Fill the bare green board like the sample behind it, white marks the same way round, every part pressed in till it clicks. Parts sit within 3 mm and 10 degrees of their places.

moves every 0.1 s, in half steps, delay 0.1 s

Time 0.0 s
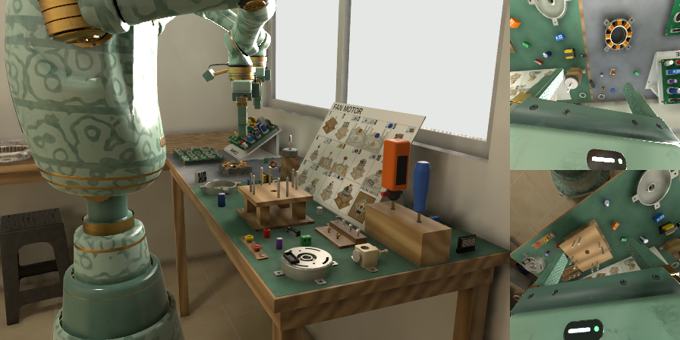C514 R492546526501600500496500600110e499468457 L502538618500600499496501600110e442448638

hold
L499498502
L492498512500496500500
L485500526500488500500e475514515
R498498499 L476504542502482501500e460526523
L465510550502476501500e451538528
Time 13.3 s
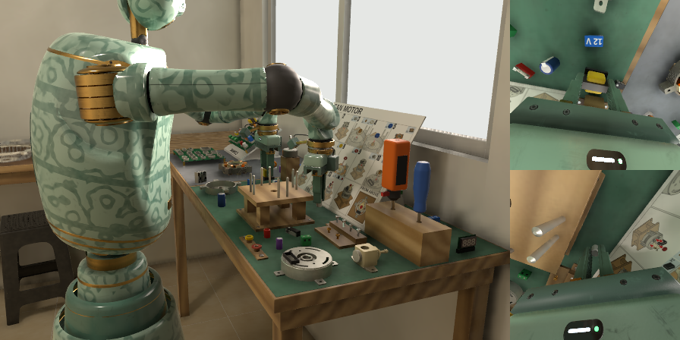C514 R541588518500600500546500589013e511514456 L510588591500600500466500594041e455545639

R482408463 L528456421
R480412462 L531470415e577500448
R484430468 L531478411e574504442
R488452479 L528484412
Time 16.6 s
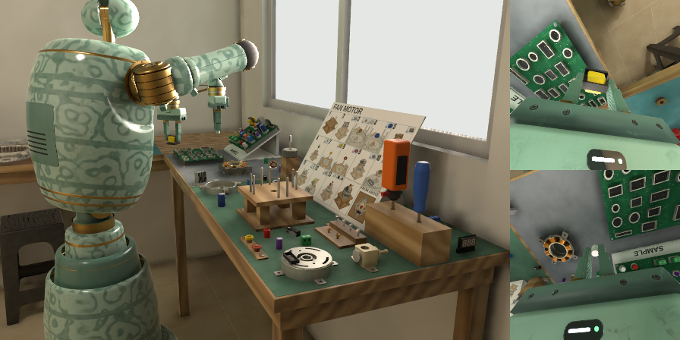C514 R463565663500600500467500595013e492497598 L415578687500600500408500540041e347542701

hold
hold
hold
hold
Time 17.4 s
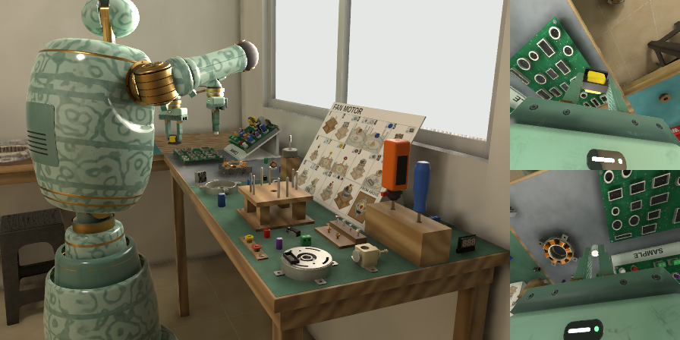C514 R460567662500600500468500595013e491498599 L419578691499600499412500548041e350543700

R439534489 L552502558501542498500
R436536490 L555502561501544498500
R436536490 L555502561503544499500
R447530491 L553502560503544499500e560494486
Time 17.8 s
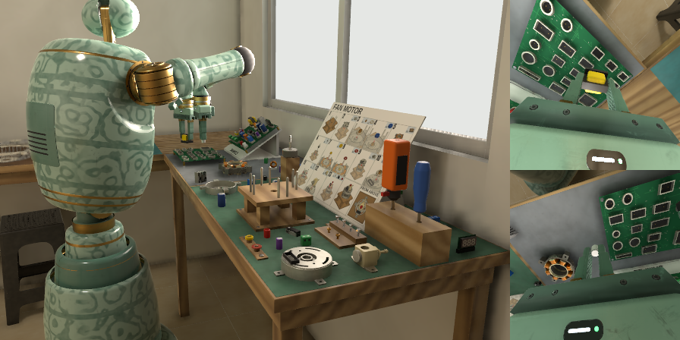C514 R447575660500600500468500595013e487502604 L431579704500600499432500574041e362546697

R460524492 L553504560503544499500e560490484
R476512495 L553508560503542499500
L547516555503540499500
L533520538503530499500
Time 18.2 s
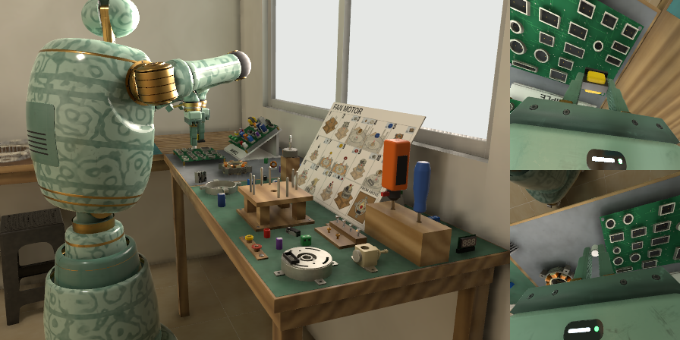C514 R441579660500600500468500595013e485505606 L442582717500600499459501591041e376544692

L518520522503516499500
L508512511503506499500
hold
L500498500500502500500
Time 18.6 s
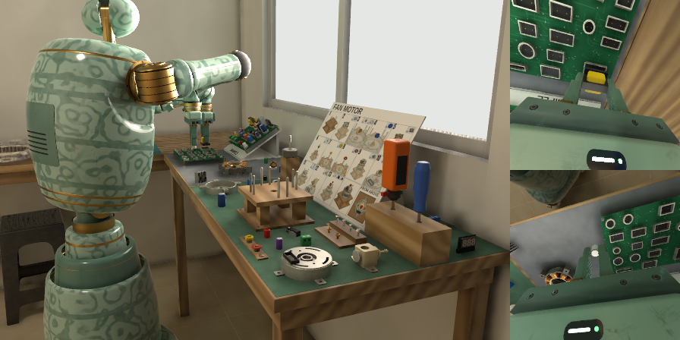C514 R441578660500600500468500595013e486505606 L444585720500600500466500594041e379544690

hold
hold
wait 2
L498508495
L497518492
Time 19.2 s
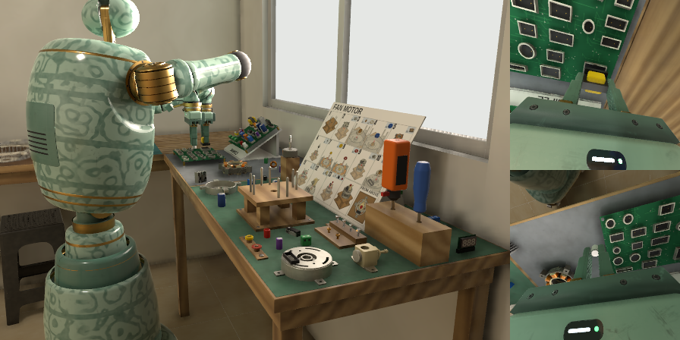C514 R441578660500600500468500595013e486505606 L444585720500600500466500594041e379545690

L500520496
L504518502
L502516501
L499518497
